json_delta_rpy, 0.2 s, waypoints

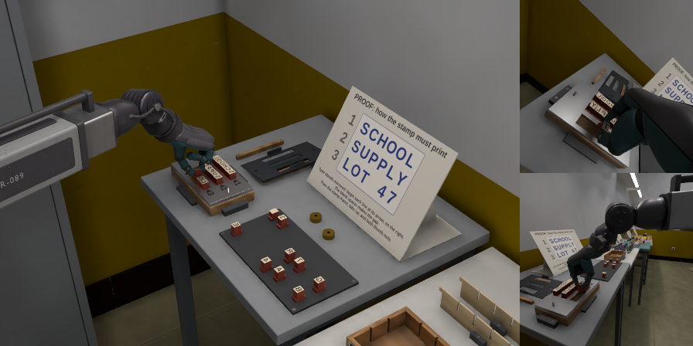R 632 275 65, -1 0 -100, 99 13 -1, 0, tips 15 36 121, 16 62 122, 7 33 70, -8 29 64, -17 31 56. Base. Camera 237 -1026 963, 32 76 -56, 91 -41 -4

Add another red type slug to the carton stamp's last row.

{"arm": {"position": {"x": -0.5, "y": -3.2, "z": -5.7}, "rotation": {"roll": 0.6, "pitch": -4.9, "yaw": -0.5}, "thumb": {"thumb_x": 2.5, "thumb_y": 14.5, "thumb_z": -5.6}, "index": {"index_x": 1.7, "index_y": -13.8, "index_z": -3.6}, "middle": {"middle_x": -0.1, "middle_y": -0.5, "middle_z": 0.6}, "ring": {"ring_x": 0.0, "ring_y": 0.0, "ring_z": -2.0}, "little": {"little_x": 0.4, "little_y": 0.0, "little_z": 0.4}}}
